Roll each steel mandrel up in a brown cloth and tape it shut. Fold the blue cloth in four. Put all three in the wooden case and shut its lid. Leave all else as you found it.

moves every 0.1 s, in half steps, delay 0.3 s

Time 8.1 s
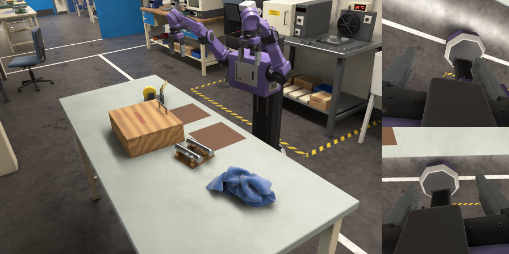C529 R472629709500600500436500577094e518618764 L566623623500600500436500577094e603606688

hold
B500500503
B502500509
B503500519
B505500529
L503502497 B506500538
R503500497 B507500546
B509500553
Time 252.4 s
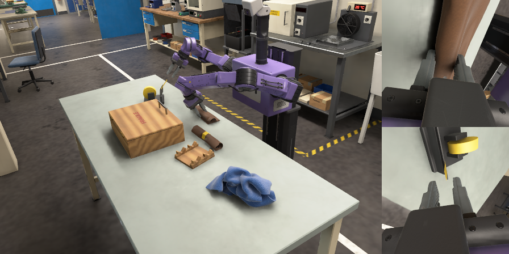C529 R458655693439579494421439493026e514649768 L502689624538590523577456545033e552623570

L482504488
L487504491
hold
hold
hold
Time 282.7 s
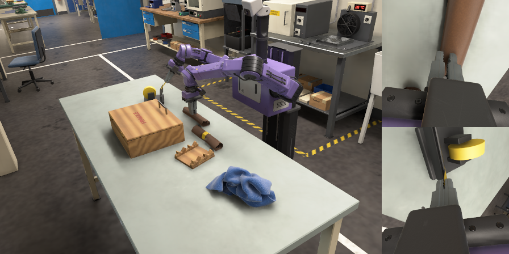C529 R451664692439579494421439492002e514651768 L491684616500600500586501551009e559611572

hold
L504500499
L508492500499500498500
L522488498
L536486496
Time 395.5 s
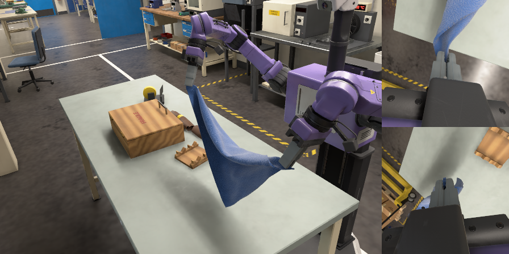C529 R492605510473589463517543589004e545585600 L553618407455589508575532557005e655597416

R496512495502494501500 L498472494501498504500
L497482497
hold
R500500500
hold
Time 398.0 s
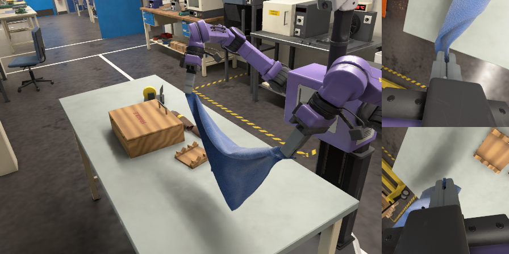C529 R492610509476590463511541591004e544586600 L553611406453588509574534558005e655596417

R520526511503496497500 L523532516500502494500
R520528513505496495500 L528536517502502491500
R525532514505494495500 L531538520502502491500
R527536515505494495500 L533542522501502489500
R532538516507494494500 L537548527501504487500
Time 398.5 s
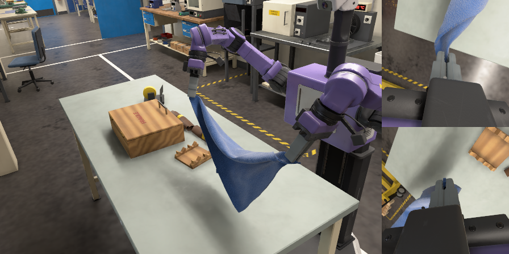C529 R495616511479591464510538592004e544587603 L558618409457590509576531557005e659599415

R535542519507492494500 L542552530501504487500
R540544522509492493500 L545554535500504485500
R542548523509492493500 L549558534500504485500
R544548525509490493500 L552564535500504485500
R547552526510490493500 L552570535502504485500e533532491
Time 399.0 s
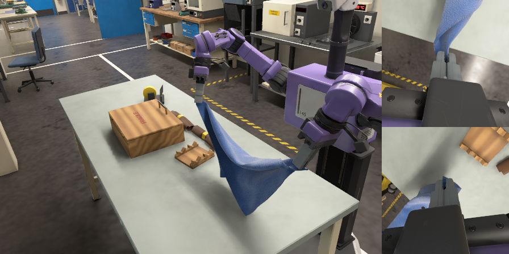C529 R502624515484593467507534594004e544589608 L566628415464593511580524555005e666602414

R549554526510490493500 L552574537502504485500e531534491
R549556526510490493500 L552576535502504485500e529536492
R549558526509490493500 L552578535500502485500e529534494
R549558526509490493500 L550578536500502485500e527534494
R549558526509492493500 L549578534501502487500
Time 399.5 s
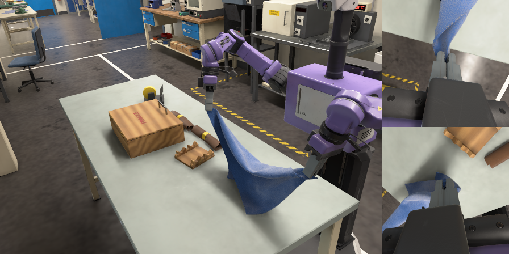C529 R512635520490596473502528596004e544592614 L577643422475596512583516553005e673608412

R546556524509492493500 L547578534501502489500
R546554522508490491500 L546576531502502491500
R545552520508490491500e495524518 L544574529502502491500
R543548521507490494500 L539570528502502491500
R541546520507490494500 L535566527502502491500
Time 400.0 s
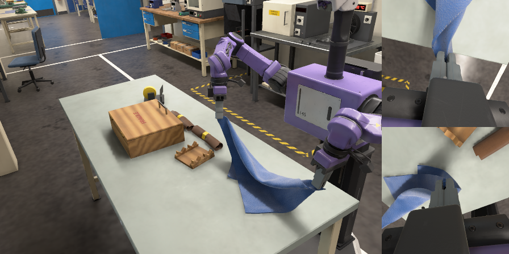C529 R522648525496597478497522597004e545596619 L587660430483598512585508552005e679616411

R538540516507490494500 L532560524
R535536515507492494500 L529556521501502496500
R533532513507492496500 L526552518
R530528512505492496500 L521548515501500498500
R528524511505490496500 L518542513501500498500
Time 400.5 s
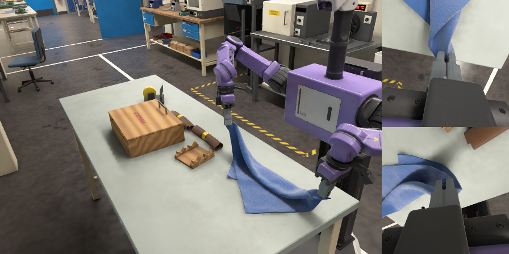C529 R531657529502598482491518598004e544600622 L595674435488598513586503551005e684623411

R526522509505490496500 L516536512501500498500
R523520508505492496500 L513532511501500498500
R521516507503492497500 L513530509
R518514505503494497500 L511526509
R516512506503494497500 L510522507502500499525
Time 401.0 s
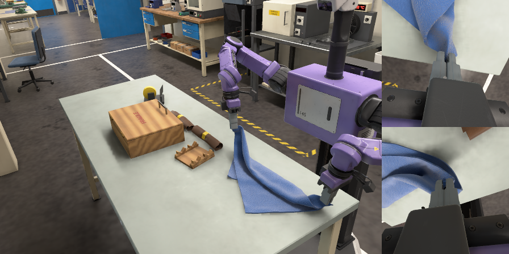C529 R536663531506599486485515598004e544601622 L599683438490598514586502551005e686627412

R511508503 L506516507
hold
hold
L500498500500500500506
L500496500
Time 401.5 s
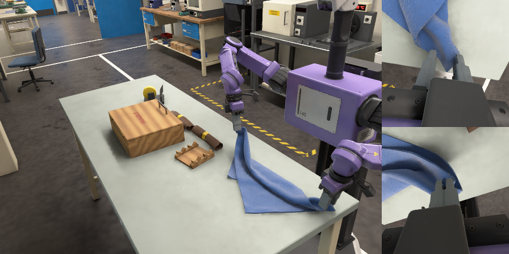C529 R539665532508599488482513598004e543601622 L601688439490598515586501551030e687629412

L500488500
L501468496
L499444490499498498500
L490422486496488495500
L477410484491478490500
